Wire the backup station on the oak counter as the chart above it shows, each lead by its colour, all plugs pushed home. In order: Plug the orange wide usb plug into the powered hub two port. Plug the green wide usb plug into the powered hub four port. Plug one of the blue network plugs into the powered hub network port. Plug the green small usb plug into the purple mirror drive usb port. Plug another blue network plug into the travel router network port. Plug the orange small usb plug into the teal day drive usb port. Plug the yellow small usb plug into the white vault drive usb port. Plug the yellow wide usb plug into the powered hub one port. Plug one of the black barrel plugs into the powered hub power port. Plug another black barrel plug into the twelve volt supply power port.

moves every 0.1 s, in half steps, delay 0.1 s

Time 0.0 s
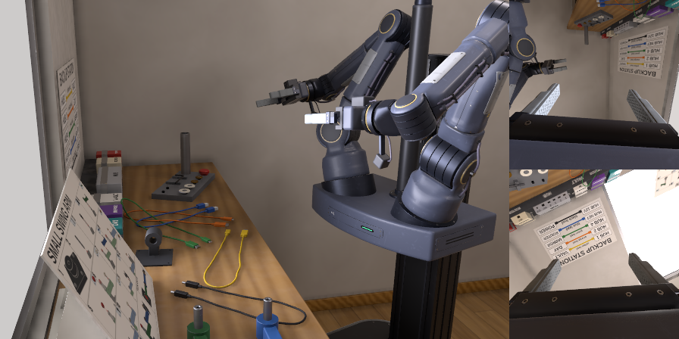C515 R504553660409514461532466412110e599498636 L537546539444517581417490445110e624495529

hold
B501497498
B502489493
L497500503 B504478487
R497502506 B506467481
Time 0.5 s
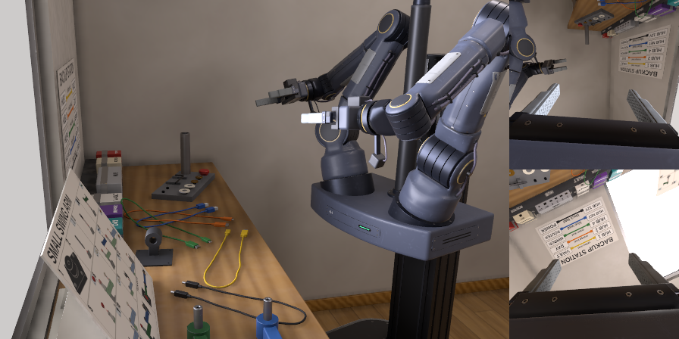C515 R503553666408514464530466411110e596498640 L533546543445517582416490446110e619495533

B508458475
B509450470
B510443466
B510439464
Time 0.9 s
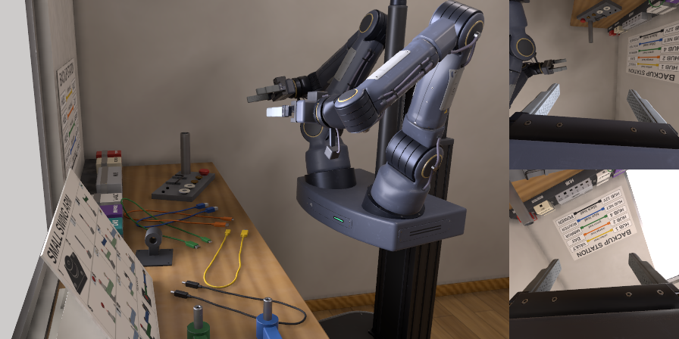C515 R493553691405514472522466409110e584498656 L512546566453517587412490454110e598495547

L501498501 B510436462
B511436462
B511436462
B510440465
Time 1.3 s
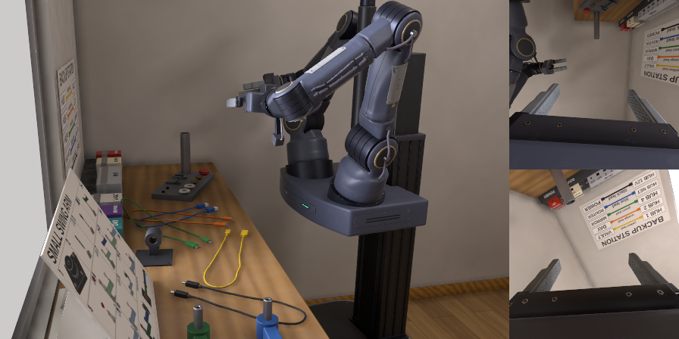C515 R484553724403514483512466407110e572498679 L489546598463517592407490465110e572495570

B509445468
B508453472
B507463477
B505472483
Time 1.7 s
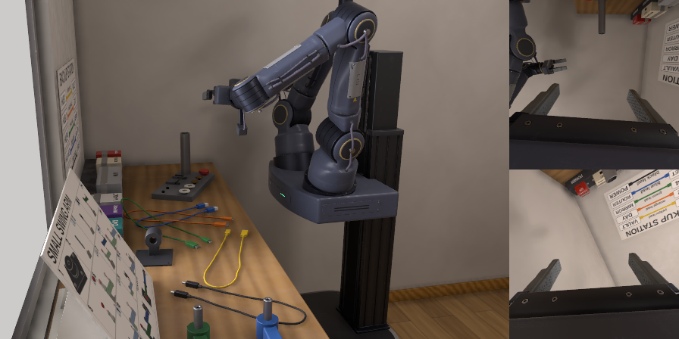C515 R481553751401514491504466406110e564498698 L474546625472517594404490473110e555495589

B503483490
hold
hold
hold
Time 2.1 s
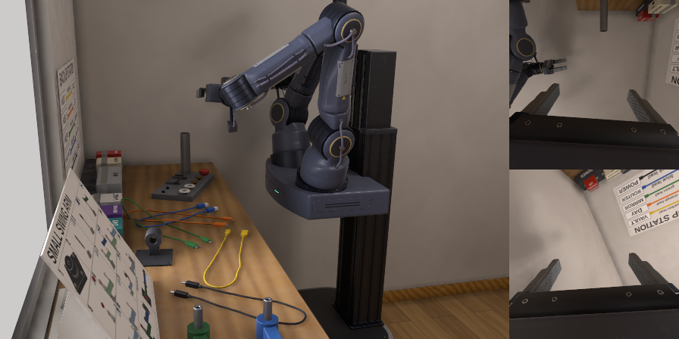C515 R480553756401514493502466406110e562498702 L472546630473517595404490475110e551495593

hold
hold
hold
hold
L500514492499498499460
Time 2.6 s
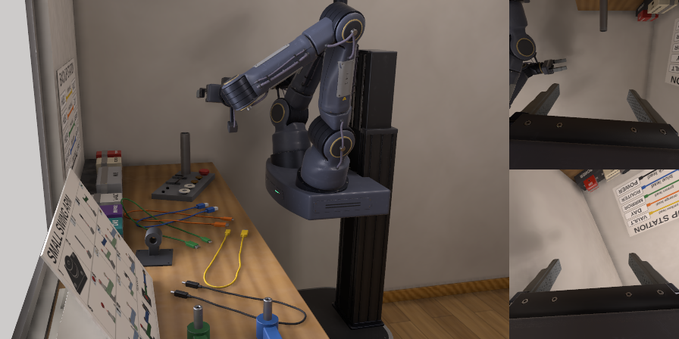C515 R480553755401514493502466406110e562498702 L472546630473517595404490475110e551495593

L500532483494496497460
L500552472483488494460
L498566465473480490500
L498570462463470483500
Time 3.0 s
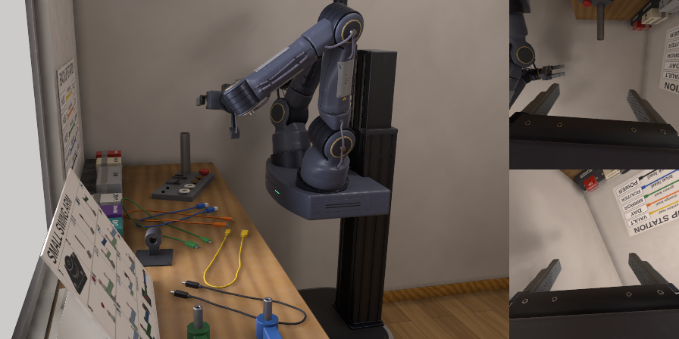C515 R480553755401514493502466406110e562498702 L472553626469523592405490471110e551495592

L498570462455464475460
L500566466453462470460
L498564467455462469464
L497564466457462466500
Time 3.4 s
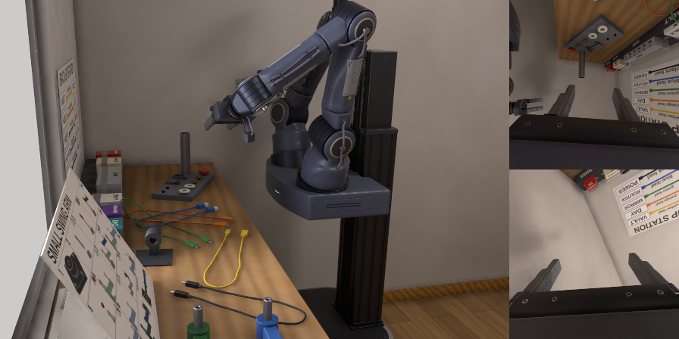C515 R480553755401514493502466406110e562498702 L471570617455559567415494447046e562494597

L498564465460460463500
L498564467464460462500
L500564469467460459500
L498564467469458458500
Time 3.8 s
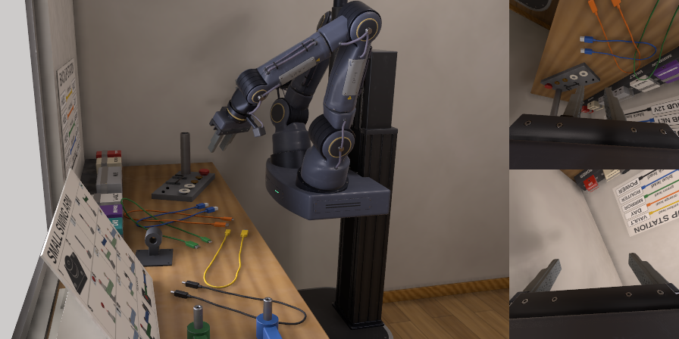C515 R481553755401514493502466406110e562498701 L471585609461586533433498426032e559494596

L496562467470460456500
L497564469476460453500
L500566469477458452500
L501568470481458451500
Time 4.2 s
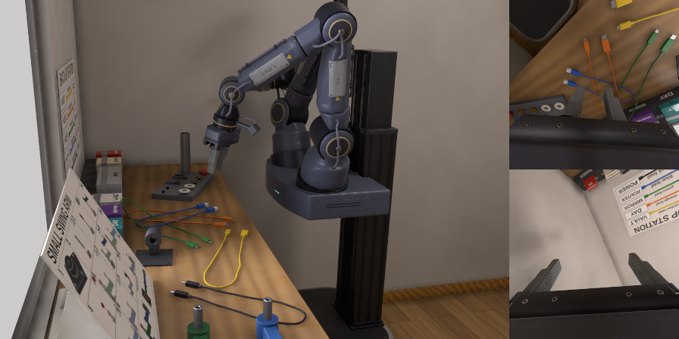C515 R480553755401514493502466406110e562498701 L470599602488599506458500409032e537496593

L501568473486462452500e376534517
L503572475489468460500e384536529
L504570482493478473500e405536533
L507558487497486483500e432528529
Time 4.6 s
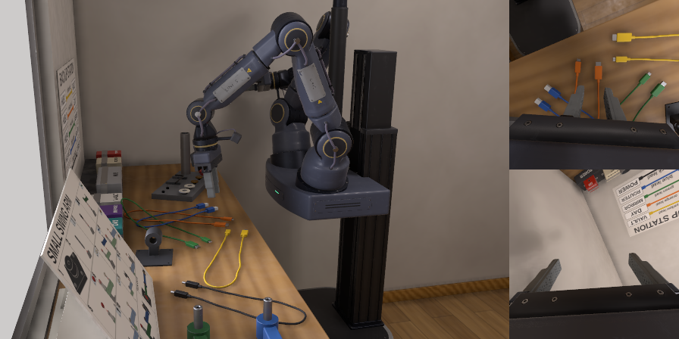C515 R480553755401514493502466406110e562498701 L470613597517598497481500402032e518502597

L506538494499494493500e462516521
L504518499e483506511
hold
hold
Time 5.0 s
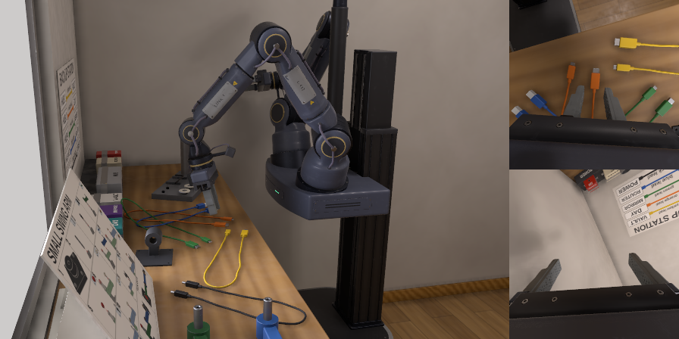C515 R480553755401514493502466406110e562498702 L471622595526597497488500401032e507507601

hold
hold
L501498501
hold
L501498501
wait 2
L507510499e494502509
L513522499e486504517
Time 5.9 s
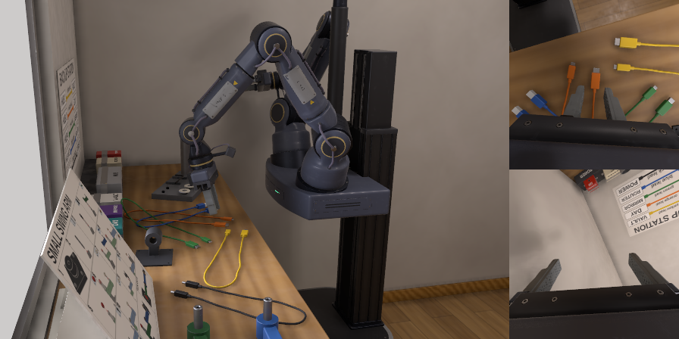C515 R480553755401514493502466406110e562498702 L471622595526597497487500401032e507507602

L513528499e483506520
L511528497e480508520
L508524497e483508517
L507518499e486508511
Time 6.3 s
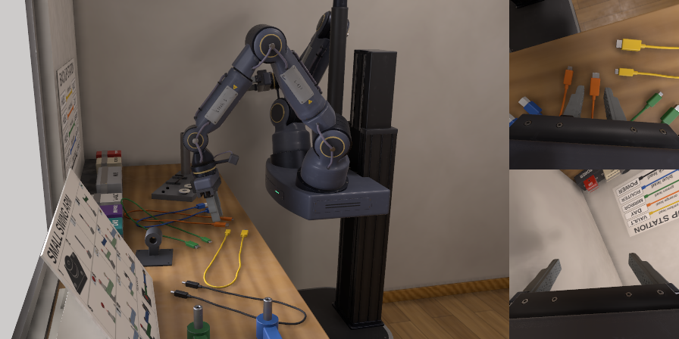C515 R480553755401514493502466406110e562498702 L473628595526597497488500401032e503508606

L506514500e489506511
L503512500e489506511
hold
hold
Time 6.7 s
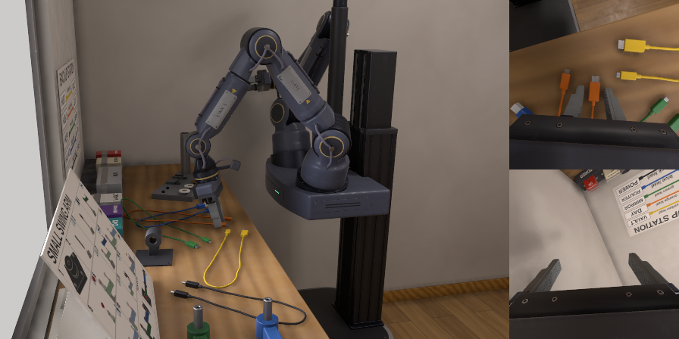C515 R480553755401514493502466406110e562498702 L474631595526597497487500401032e501509608

hold
L501500501500500500478
hold
hold
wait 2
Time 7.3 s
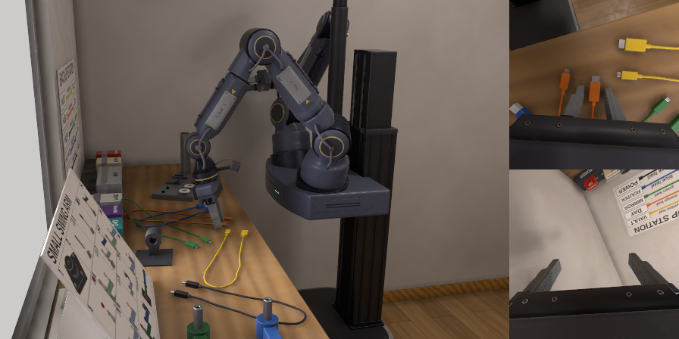C515 R480553755401514493502466406110e562498702 L474632595526597497487500401028e500510608

hold
hold
hold
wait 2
L499482501e509492511
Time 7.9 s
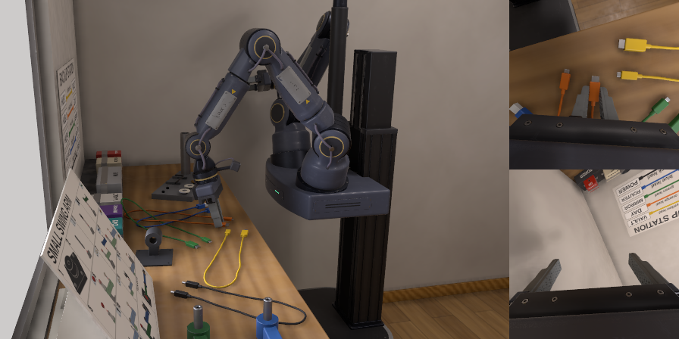C515 R480553755401514493502466406110e562498702 L474632595526597497487500401016e500510608

L493464504500502500500e513484527
L472450514500510500500e509484542
L451444524500518500500e504488541
L438448531500536500500
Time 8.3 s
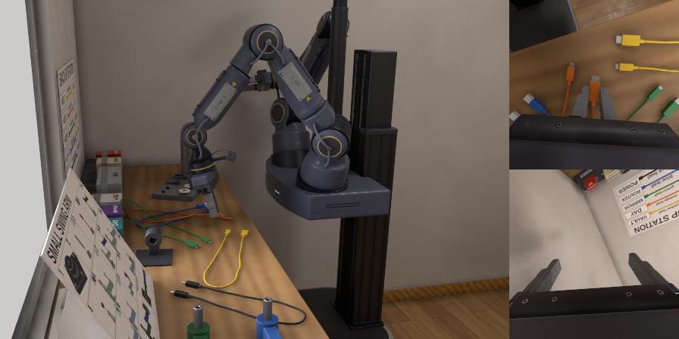C515 R480553755401514493502466406110e562498701 L470624597525597496482500402016e502507613

L438456531500550500500
L442466527500556500500
L445470527500560500500
L449474526500562500500
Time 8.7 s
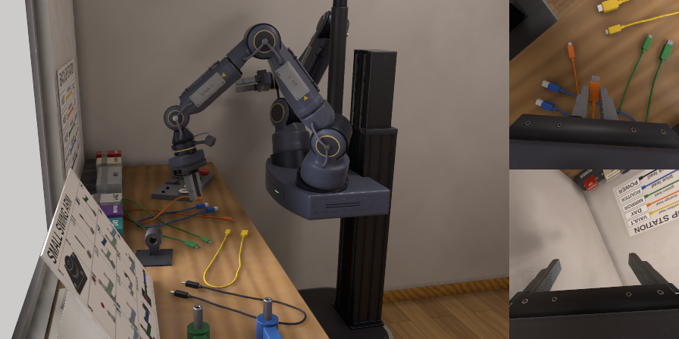C515 R480553755401514493502466406110e562498702 L455614604522596485442501418016e502507620

L449474526499560501500
L451476524499558501500
L448476524501562501500
L448476524501560501500
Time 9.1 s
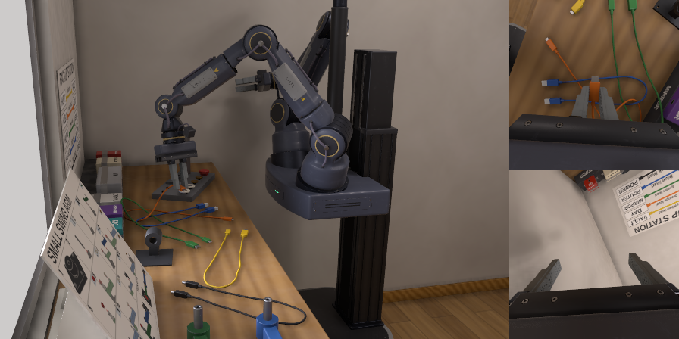C515 R480553755401514493502466406110e562498702 L443608609512597477411500454016e500508622

L449474526500560500500
L451476527500560500500
L451478527499560501500
L449478531500562503500
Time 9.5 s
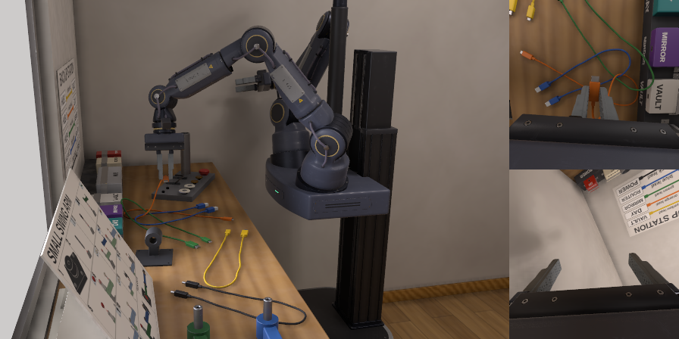C515 R480553755401514493502466406110e562498702 L433604615502597474400500492016e499509622

L452482534501560501500
L453486536500560500500
L458492540500560500500
L466502548500560500500
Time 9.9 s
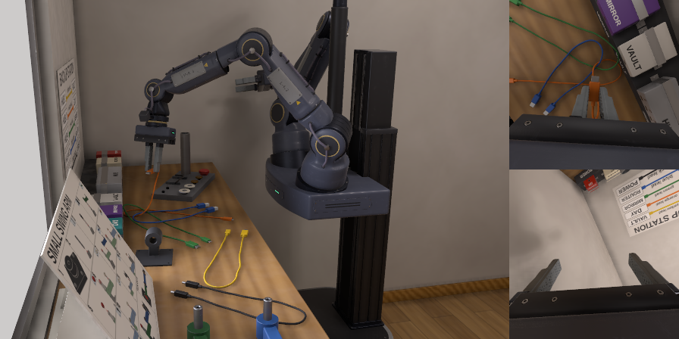C515 R480553755401514493502466406110e562498702 L422601622490597476408500538016e497510622

L478514554500560500500
L483522554500560503500
L489528554501560501500e489512489
L489534554501560501500
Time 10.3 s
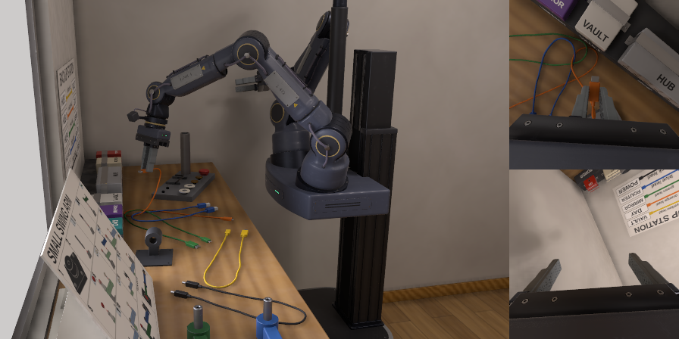C515 R480553756401514493502466406110e562498702 L416604634480596482435500576016e495513622

L486540554500558500500
L480544551500548500500
L473550547501538501500
L466540523501522501500
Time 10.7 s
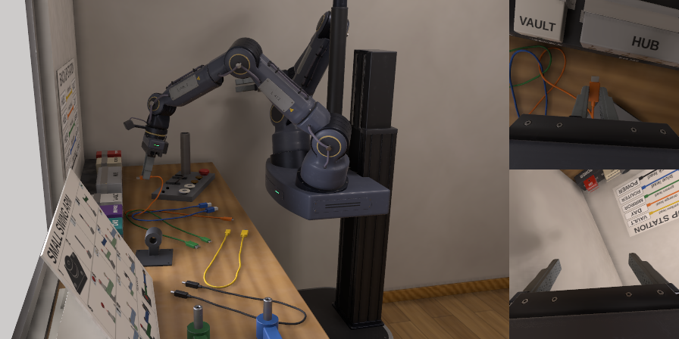C515 R480553755401514493502466406110e562498702 L412614646476597492470501595016e490518622

L463524500500510500500
L466512492
L476504493
L487500496
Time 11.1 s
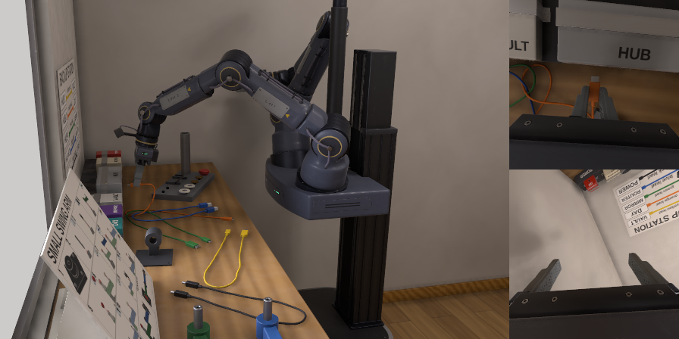C515 R480553755401514493502466406110e562498702 L404619646475597494477500597016e483526622

hold
hold
hold
L496498496
L490498493501500501500
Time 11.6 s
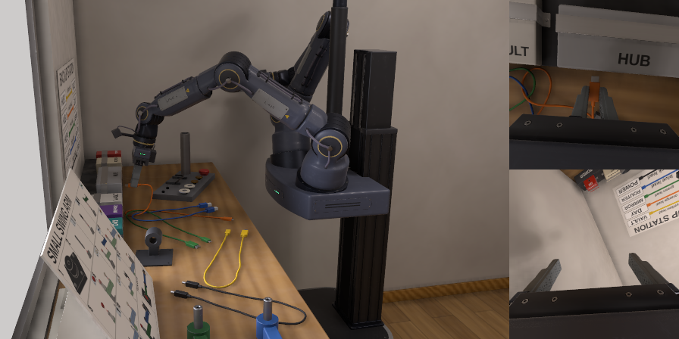C515 R480553756401514493502466406110e562498702 L403620646475597494477500597016e482528622

L491498494
L494498497
hold
L496500499
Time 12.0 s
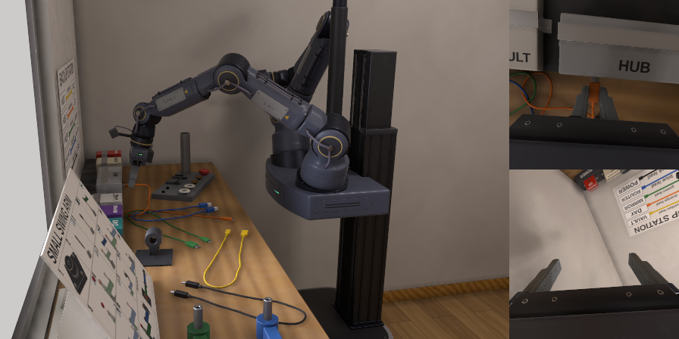C515 R480553755401514493502466406110e562498702 L401620645475597494477500597016e482529622

L496498499
L494498497
hold
hold
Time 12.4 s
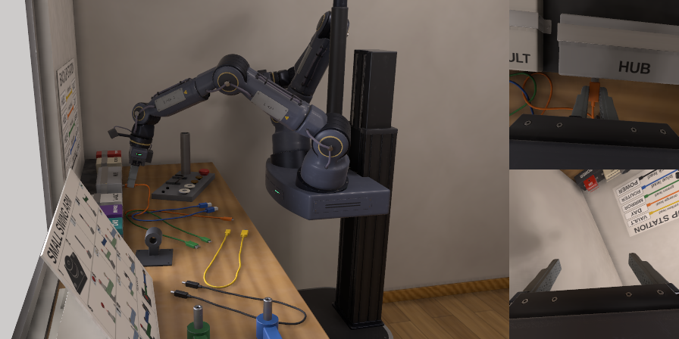C515 R480553755401514493502466406110e562498702 L401620645475597494477500597016e481530622

hold
L492498497
L487498496
L484498496499500504500
L483498494
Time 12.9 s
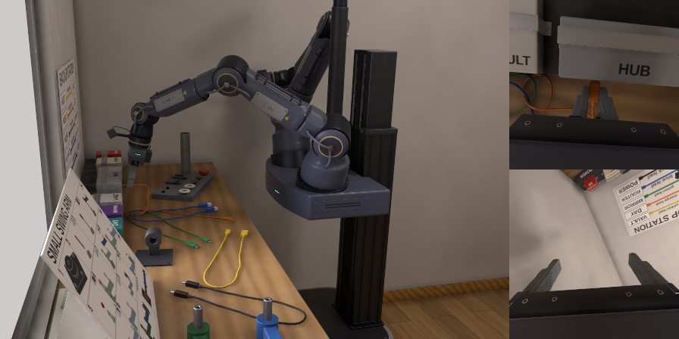C515 R480553755401514493502466406110e562498702 L400620645476597494477500597016e481531622

L480498494
L479498493500500506500
L483498494
L484498496
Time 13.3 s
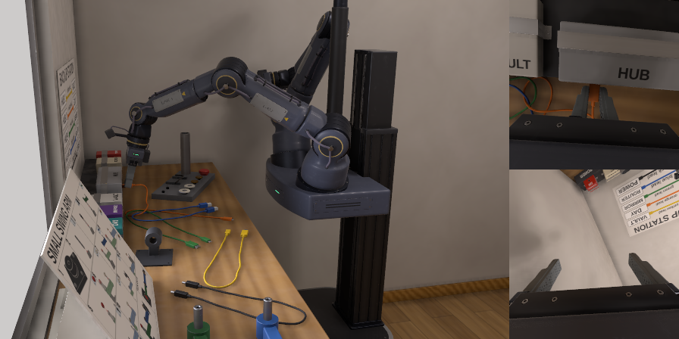C515 R481553756401514493502466406110e562498702 L399620644476597494477500597016e480532622

L492498497500500506500
L499498499500500503500
L500498500
hold
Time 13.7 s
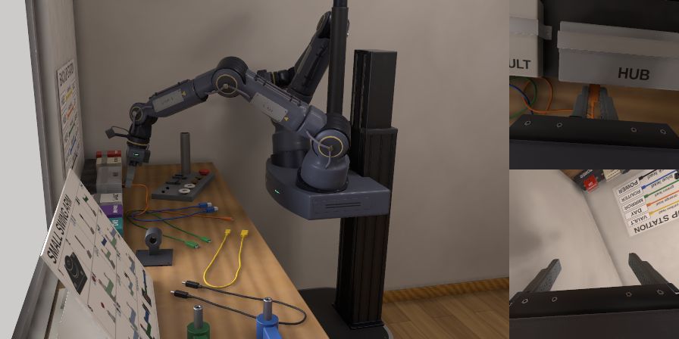C515 R480553755401514493502466406110e562498702 L399620644475597494477500597016e480531622

L500498500
hold
L500498500501500501510
L500498500501500501504
hold
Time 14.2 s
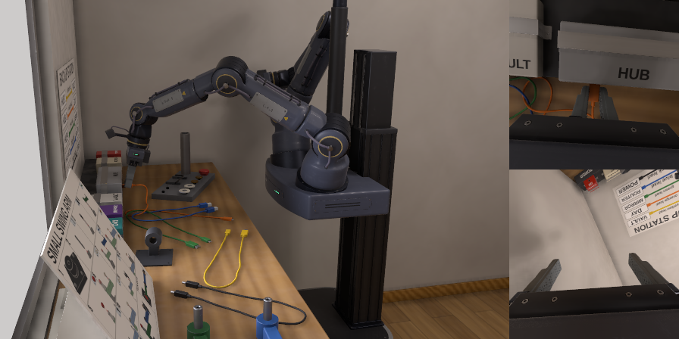C515 R480553755401514493502466406110e562498702 L399620644475597494477500597016e481531622

hold
hold
hold
hold
hold
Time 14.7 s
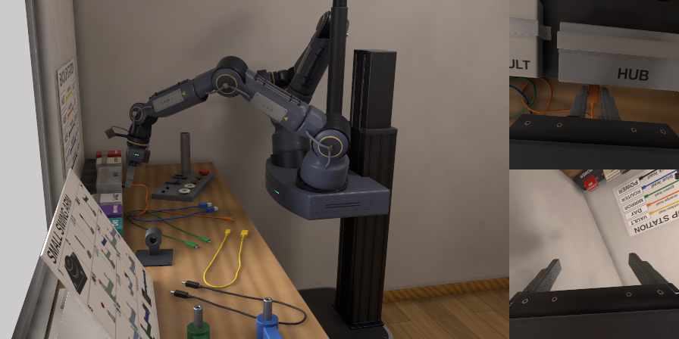C515 R480553755401514493502466406110e562498702 L399620645474597494477500597020e481531622

L506482500
L511464500500500500511
L521446493499496501500
L530440479499488501500
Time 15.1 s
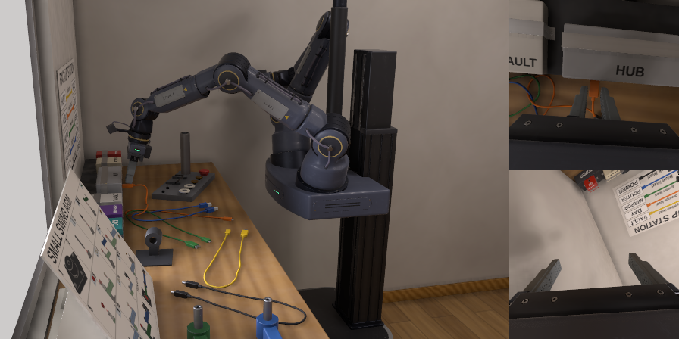C515 R480553756401514493502466406110e562498702 L400615644474596494476500597020e482529622

L542458449499472501500
L553484421500458503500
L555496414499448504500e538460479
L552498419497440503500e531468491
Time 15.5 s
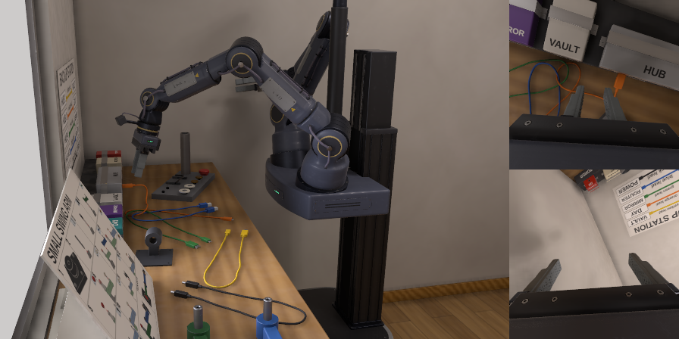C515 R480553755401514493502466406110e562498702 L411607629475596485449500586031e493515617

L551498423496438504500e527472501
L551498426496440504500
L552498425496438501500
L551498423496438501500
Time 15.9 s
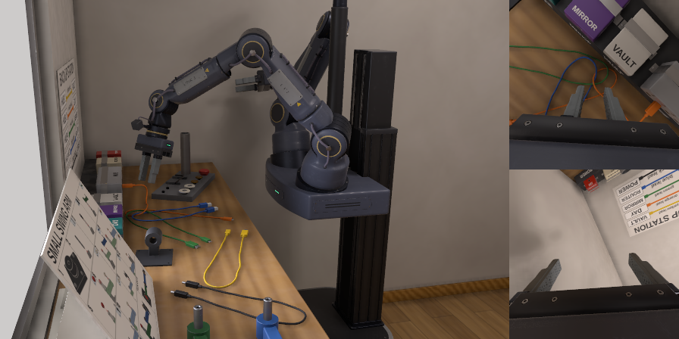C515 R480553755401514493502466406110e562498702 L422607612482594472415500553031e498510617

L551500423494438500500
L549498425493440501500
L551498423494438500500
L551498423494438500500
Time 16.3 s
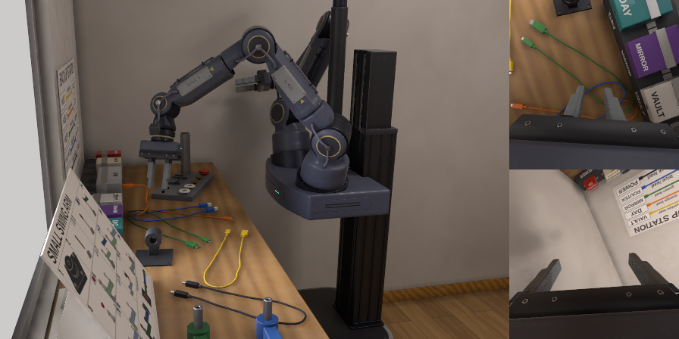C515 R480553755401514493502466406110e562498702 L433607596497593464400500509031e500509617

L551500421494438500500
L549500425494440500500
L549498425494440497500
L551500423494440497500
